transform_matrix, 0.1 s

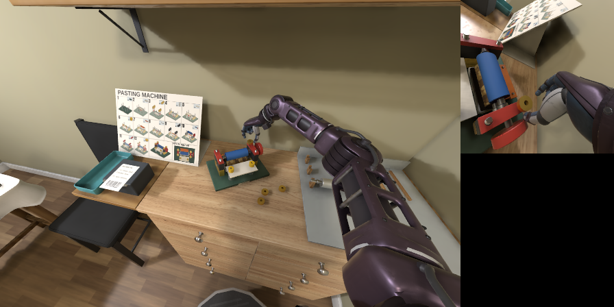R 650 -185 113, 0 1 -100, 72 69 1, 25, tips 14 13 105, 12 65 105, 5 36 62, -8 34 55, -18 33 49. Base. Camera 133 -15 522, 72 -12 -68, -16 -99 0
matrix: -0.694 0.720 -0.002 0.650 0.720 0.694 0.010 -0.185 0.009 0.006 -1.000 0.113; gripper: 0.025; thumb: 0.014 0.013 0.105; index: 0.012 0.065 0.105; middle: 0.005 0.036 0.062; ring: -0.008 0.034 0.055; little: -0.018 0.033 0.049
base: 0.000 0.000 0.000

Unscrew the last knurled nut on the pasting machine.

matrix: -0.675 0.738 -0.003 0.665 0.737 0.675 0.012 -0.171 0.011 0.006 -1.000 0.112; gripper: 0.027; thumb: 0.010 0.011 0.105; index: 0.012 0.066 0.105; middle: 0.006 0.036 0.062
